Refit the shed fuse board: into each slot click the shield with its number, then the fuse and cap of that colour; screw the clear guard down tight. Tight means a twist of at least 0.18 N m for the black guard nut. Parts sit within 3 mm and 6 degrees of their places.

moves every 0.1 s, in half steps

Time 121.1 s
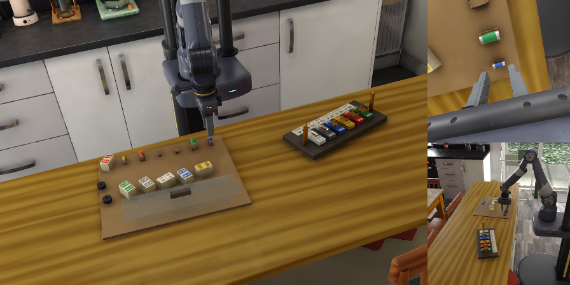C536 R481691533500600500476500597033e476564581

R501524503
R499530502
R499526502
R499520502
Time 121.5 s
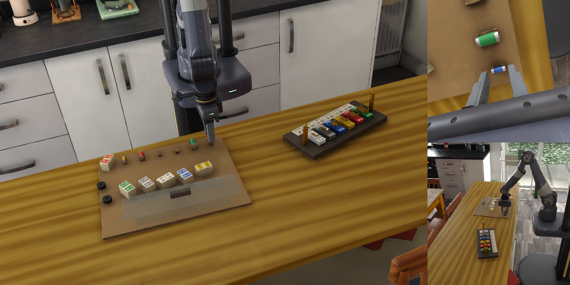C536 R481697533500600500476500597033e477567577

R499514502
R500508500
R500504500
hold
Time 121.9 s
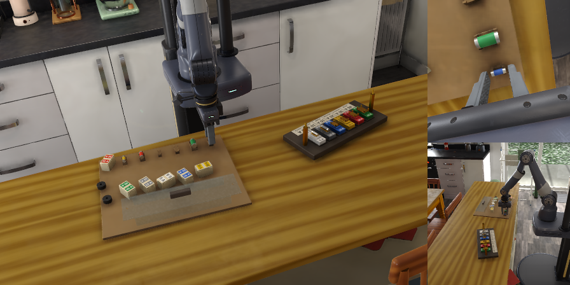C536 R481699533500600500476500597033e477568575

hold
R499498502500500500467
hold
hold
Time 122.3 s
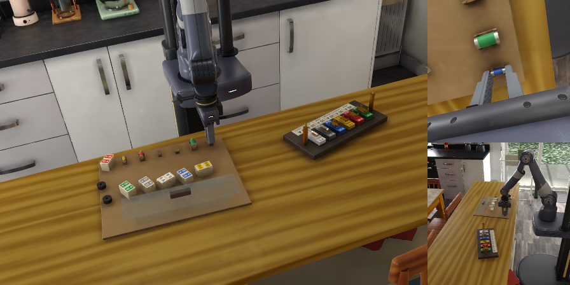C536 R481699533500600500476500597023e477568575

hold
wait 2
R500484500
R506466502
R529460503
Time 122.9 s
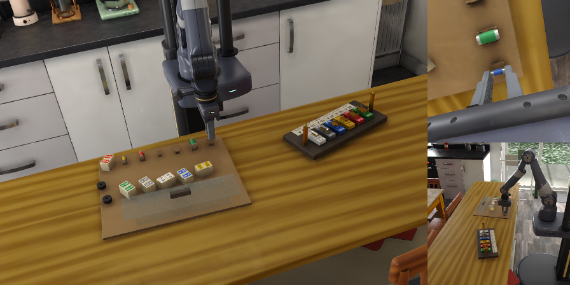C536 R483694533500600500477500597023e477566578

R557464501501498498500
R580468502501496498500
R594472502500494500500
R602478502500490500500
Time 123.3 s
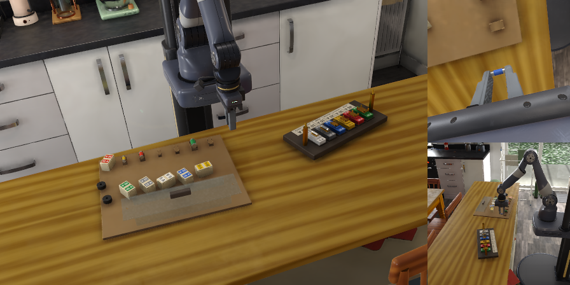C536 R501688533499600500473500596023e484564583

R602482502499488497500
R602484502499486497500
R600486504500486500500
R600486504500484500500
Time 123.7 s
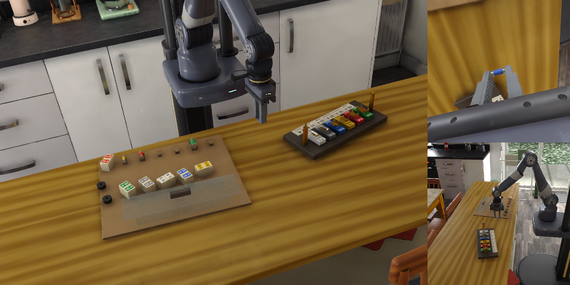C536 R524685534499600500463500593023e493565584

R602486502501484498500
R600488501501484498500
R599488503499484497500
R600488504499486497500
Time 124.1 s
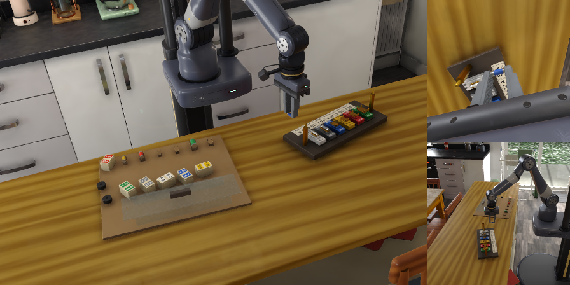C536 R546682534500600500451500587023e503569584

R599490503500488500500
R602494502500490500500
R599498503
R584504503499496497500
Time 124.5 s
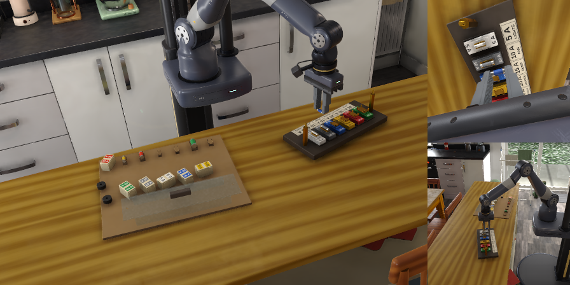C536 R569681534499600500446500584023e515576582

R570510503
R545516501
R523522501
R506516502500500500500
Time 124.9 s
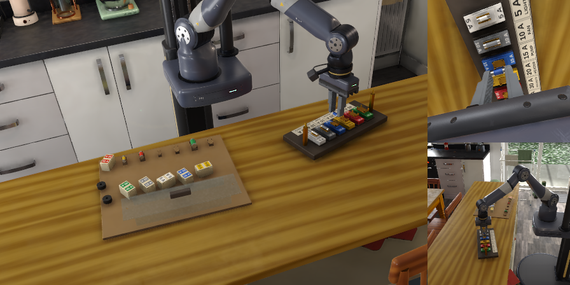C536 R578685534500600500445500584023e522582581

R500508500
R497502501
hold
hold
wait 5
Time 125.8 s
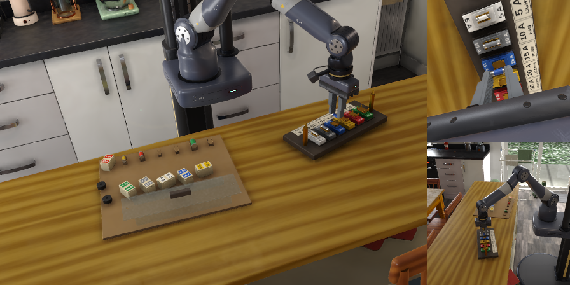C536 R578686534500600500445500584023e523583580

R496508502
R496518502
R496520502
R497518501
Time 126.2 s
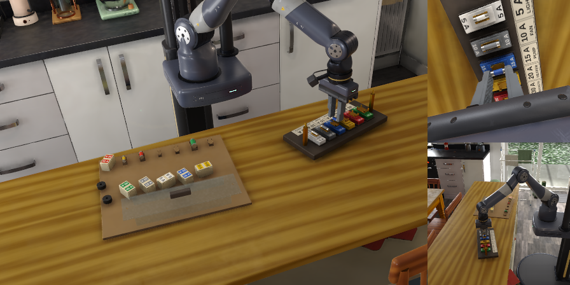C536 R578690535500600500445500584023e524584580

R497514501
R497510501
R499508502
R499510502
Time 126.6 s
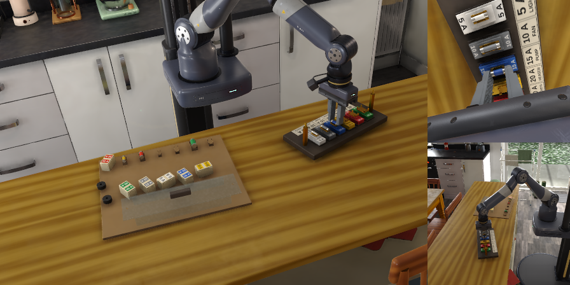C536 R578692535500600500445500584023e525586579

R497512501
R496518499
R496522499
R497526501
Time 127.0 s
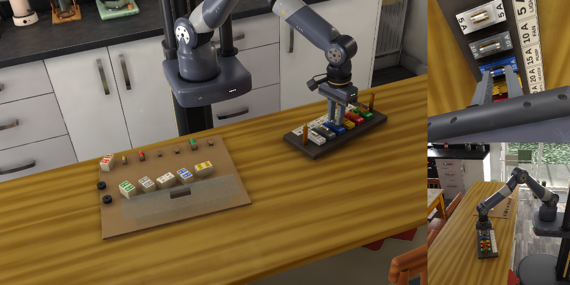C536 R578692535500600500445500584023e525586579

R497528501
R497526501
R497518501
R497508501
R497500501
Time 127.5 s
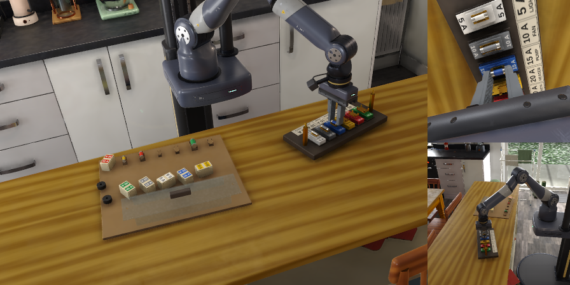C536 R578692535500600500445500584023e525586579

R497496501
R497494501
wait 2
R497494501500500500510
R497494501500500500508
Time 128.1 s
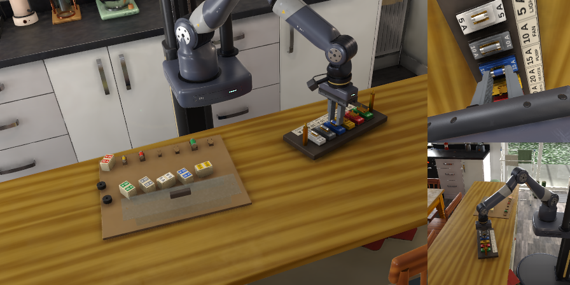C536 R577692534500600500445500584023e525586579

hold
hold
R496490502
R492474502
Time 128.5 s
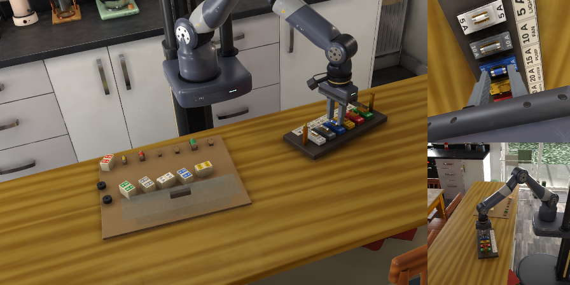C536 R577691534500600500445500584031e524585579

R472466499
R444468494
R417474491500502500500
R401482490500504500500
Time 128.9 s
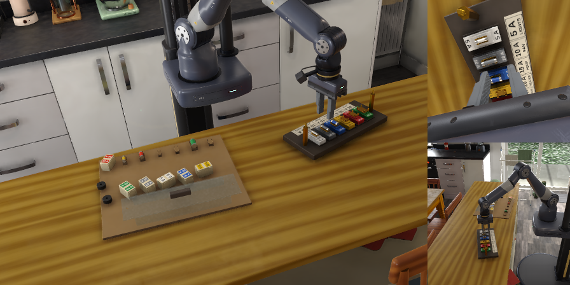C536 R566685533500600500446500584031e516578581

R392488489500504500500
R390492490500504500500
R390496490500506500503
R388498489500508500500
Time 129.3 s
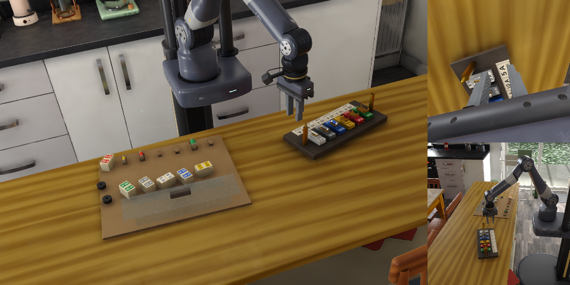C536 R543683531501600500449500586033e503570582

R388498489499508502500
R391498488499510502500
R391500488500510500500
R390500490502510501500
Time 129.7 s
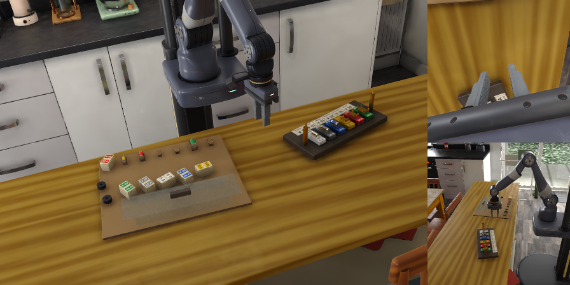C536 R519683528501600500455500589034e492566582

R390498490499510502500
R391498488499510502500
R392500489500510500500
R392500489500510500500
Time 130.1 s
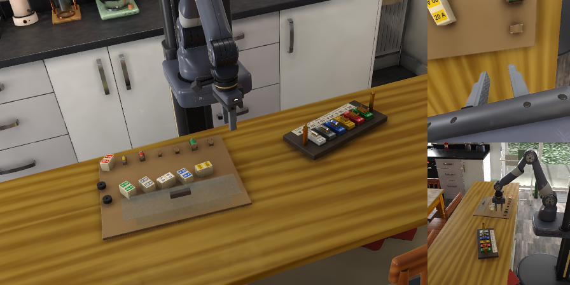C536 R495683525501600500462500593034e481564582

R390500490501510503500
R388500489501510503500
R391500488499510502500
R391498488499508502500
